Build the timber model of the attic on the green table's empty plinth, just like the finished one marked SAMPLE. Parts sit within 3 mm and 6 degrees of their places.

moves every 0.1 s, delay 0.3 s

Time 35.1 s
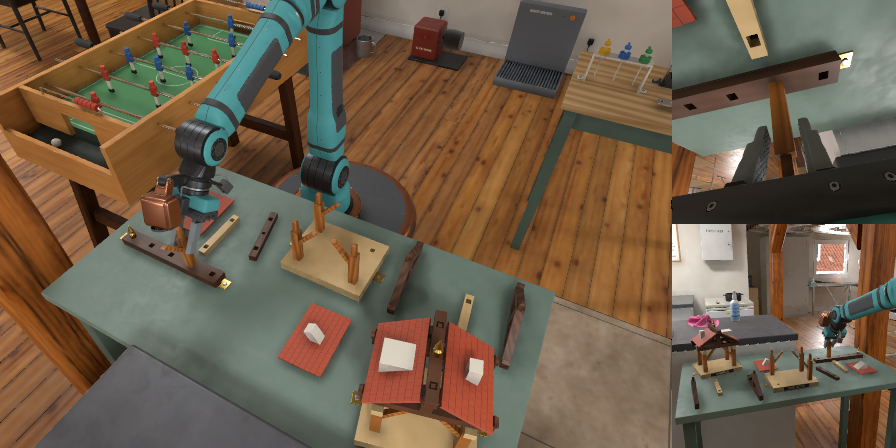C545 R416684415474584452588500452022

hold
R501492500
R501485500
R501473501
R502463502500502500500
R507451502500508500500
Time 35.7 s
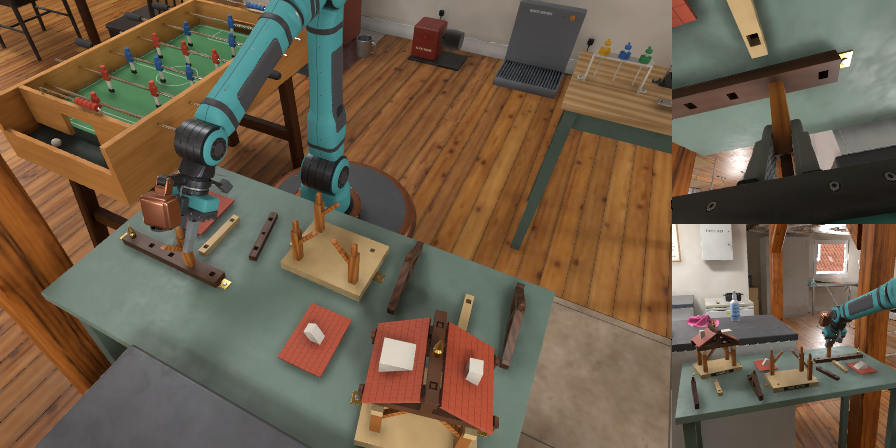C545 R416683415474584452588500452017

R514444503500514500500
R525442504500519501500
R536446505500522501500
R547455506499524501500
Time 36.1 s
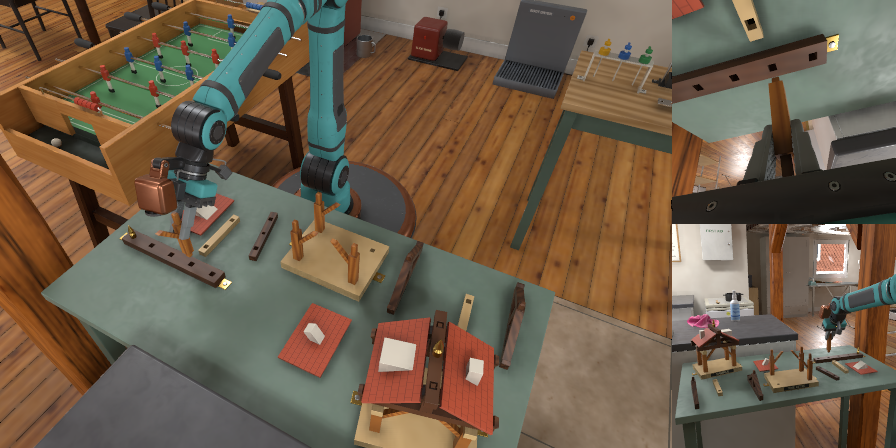C545 R417669415471584454584499446017

R555464507499524500500
R561474508500524500500
R564481508500524500500
R566488508500524500500
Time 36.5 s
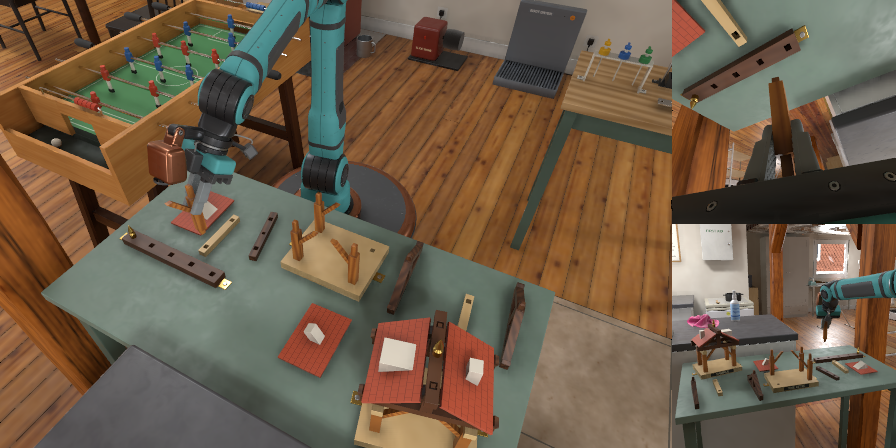C545 R429655416461583461570500429017

R567492508500524500500
R568494508500525500500
R568495509500525499500
R569496509501524499500
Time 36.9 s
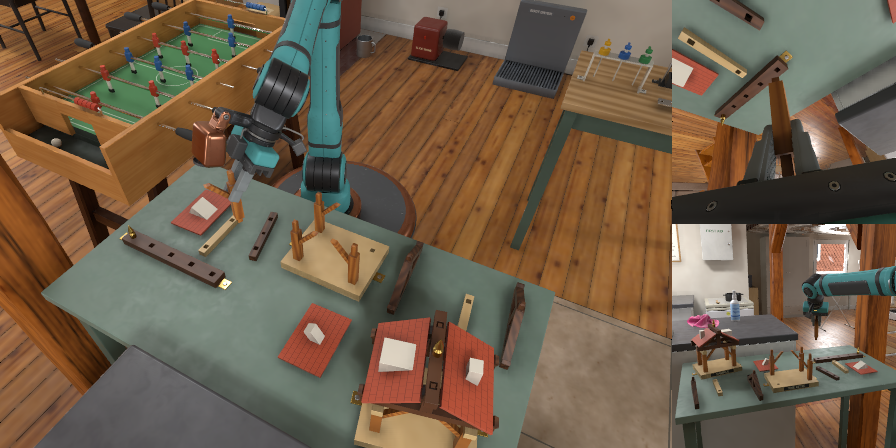C545 R450649419452583473549500413017

R569496509501524499500
R569497509501524499500
R569500509501524499500
R569506509501524499500
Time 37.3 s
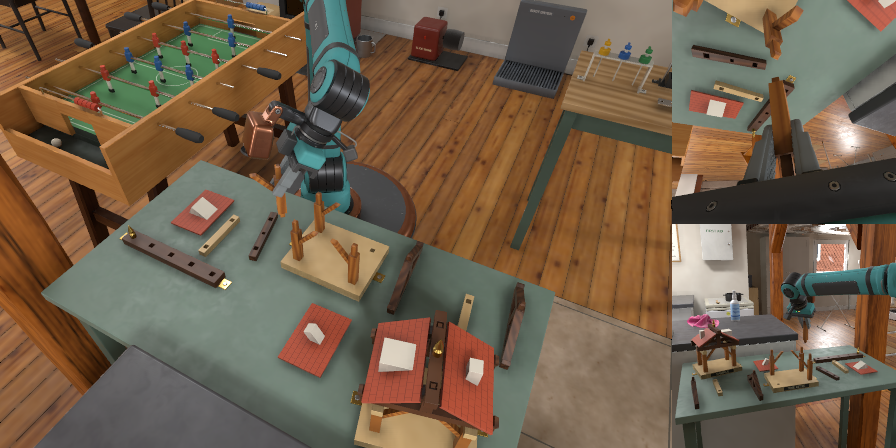C545 R475647422445583489519499402017

R568513509501525499500
R564525509501525499500
R558535508501525499500
R548547508501524499500
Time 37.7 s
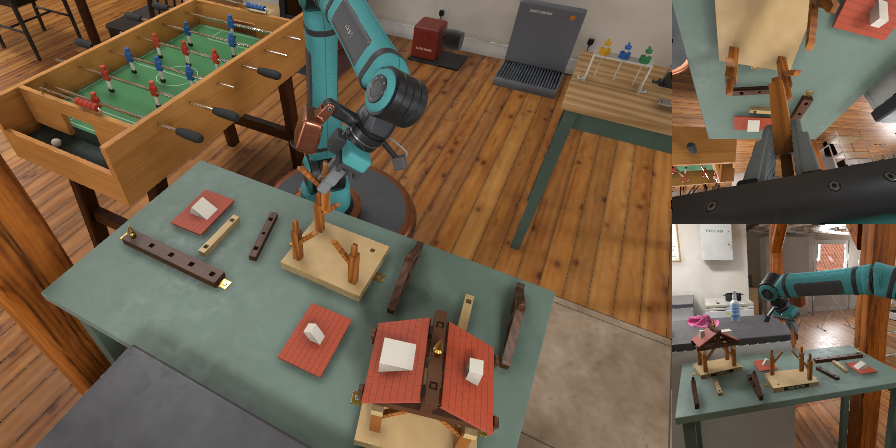C545 R494647424444583502496499400017

R538553507501523499500
R526554506501520499500
R516550504501515499500
R508538503500510499500
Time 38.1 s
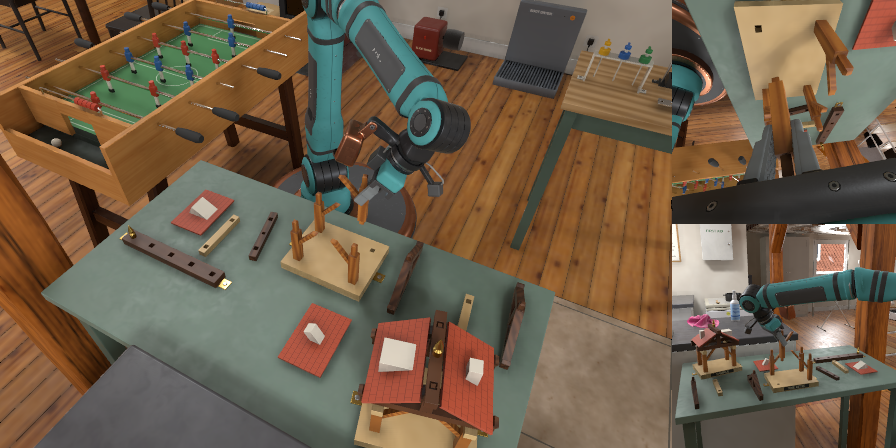C545 R513659426447583517468499405017

R504526502
R502514502
hold
R500501502500500500500
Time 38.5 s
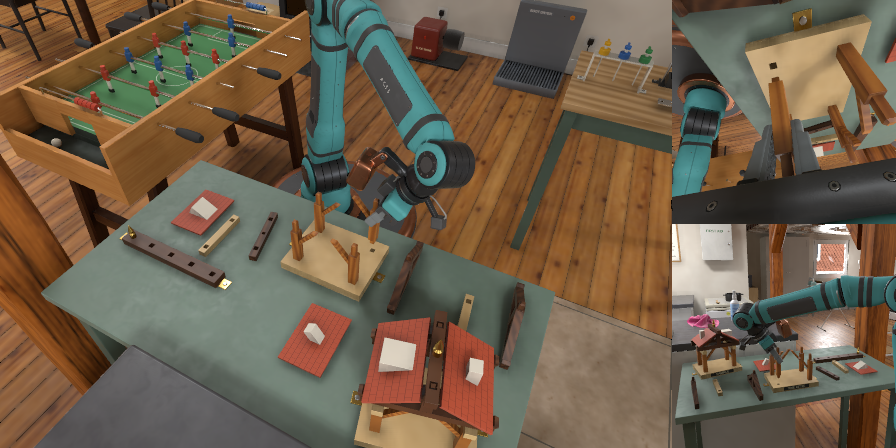C545 R518674427451583526453500412017

hold
hold
R499504501
R499509501
R499514501
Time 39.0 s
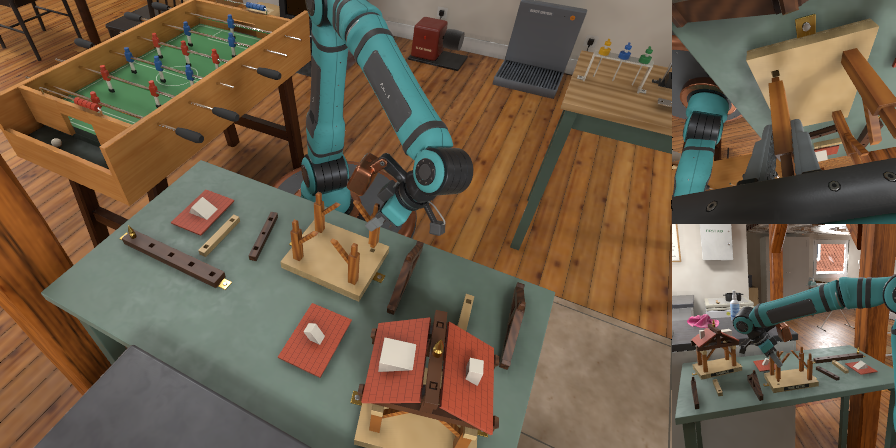C545 R518677427452583526452500412017

R500515501
R500513501
R500510501
R500506501
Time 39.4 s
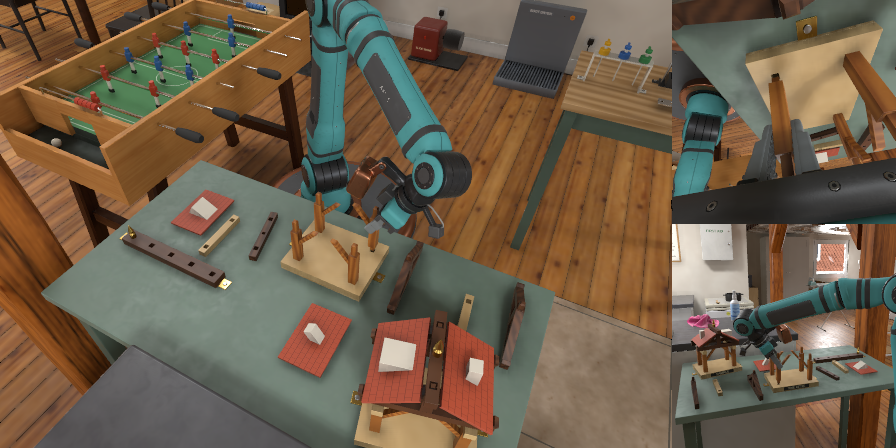C545 R518680427451583526452500412017

hold
hold
R500501501500500499517
hold
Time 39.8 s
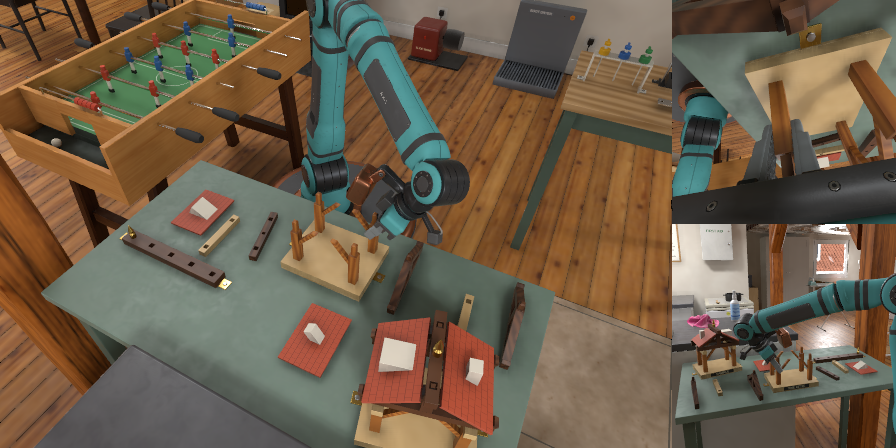C545 R518684427452583526452500412017

hold
hold
R501497501
R504492499
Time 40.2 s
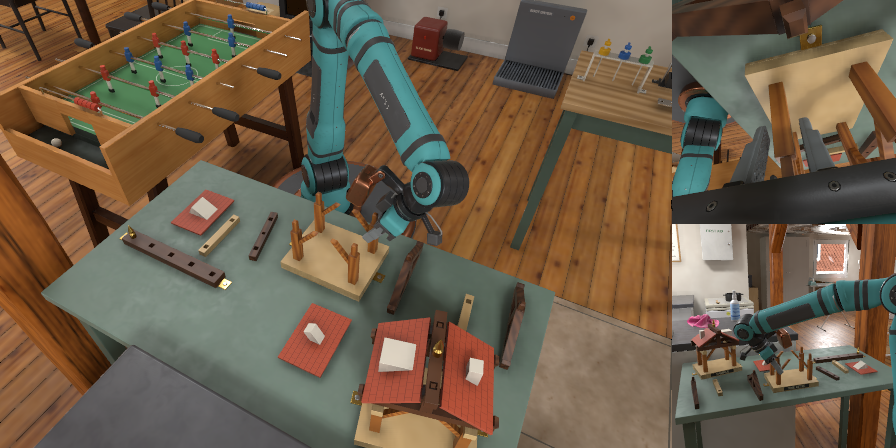C545 R518684427452584527452500412034

R508485497
R515473493
R520462491499499500508
R520453490500497501500
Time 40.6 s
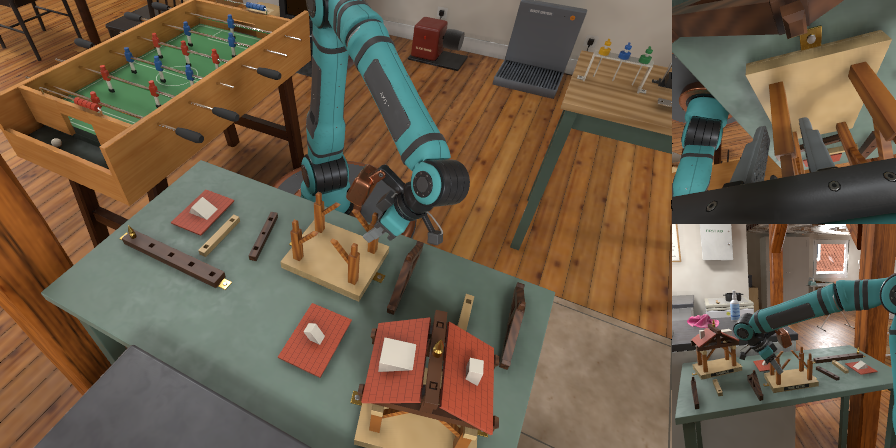C545 R519683427452584527452500412034

R513449492500494501500
R496452497500489501500
R477458503501483502500
R459470510501479502500
